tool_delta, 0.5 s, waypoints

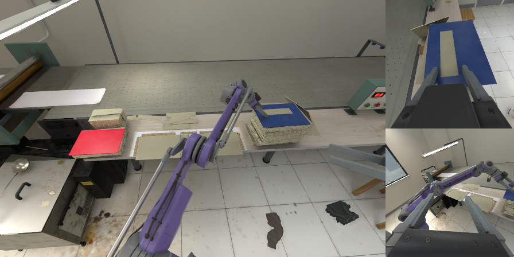R 346 338 231, -79 23 57, 61 41 68, 80. L 394 609 702, 74 67 5, 8 0 -100, 62. Camera 803, 0 73 68, 100 0 0

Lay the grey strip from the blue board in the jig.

R500500500 L501500501500500500447
